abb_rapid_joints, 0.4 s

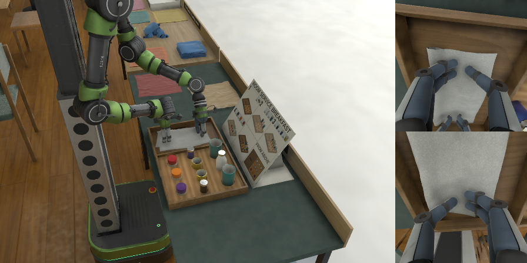R joints -28 -26 98 42 -60 96, 236 -69 31, 0 -1 -100, 5 -100 1, 13, tips 0 -15 145, 12 14 147, -12 14 146. L joints -33 5 68 39 -55 108, 412 -64 28, 0 0 -100, 5 -100 0, 13, tips 0 16 146, 12 -15 147, -12 -15 147. Torso joints 811. Base. Camera 105 -1379 1135, 17 76 -63, 98 -22 -1
T_ROB_R: MoveAbsJ [-27.6,-26.4,97.7,42.0,-60.1,96.5], vmax, fine, tool0;
T_ROB_R: g_MoveTo 12.6;
T_ROB_R: Set_thumb [0.0,-15.5,145.4];
T_ROB_R: Set_index [11.5,14.4,146.6];
T_ROB_R: Set_middle [-11.5,14.1,146.3];
T_ROB_L: MoveAbsJ [-33.1,5.4,68.3,39.4,-54.5,108.2], vmax, fine, tool0;
T_ROB_L: g_MoveTo 13.4;
T_ROB_L: Set_thumb [0.0,15.7,145.6];
T_ROB_L: Set_index [11.5,-14.7,147.1];
T_ROB_L: Set_middle [-11.5,-14.9,146.8];
Set_torso [811.2];
Set_base [0.0,0.0,0.0];

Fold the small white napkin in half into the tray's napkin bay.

T_ROB_R: MoveAbsJ [-28.2,-26.3,96.8,42.6,-58.6,96.3], vmax, fine, tool0;
T_ROB_R: g_MoveTo 13.0;
T_ROB_R: Set_thumb [0.0,-15.8,145.2];
T_ROB_R: Set_index [11.5,14.5,146.7];
T_ROB_R: Set_middle [-11.5,13.6,145.8];
T_ROB_L: MoveAbsJ [-33.0,5.6,67.8,39.7,-54.7,107.4], vmax, fine, tool0;
T_ROB_L: Set_thumb [0.0,15.3,145.9];
T_ROB_L: Set_index [11.5,-13.8,146.3];
T_ROB_L: Set_middle [-11.5,-13.9,146.4];
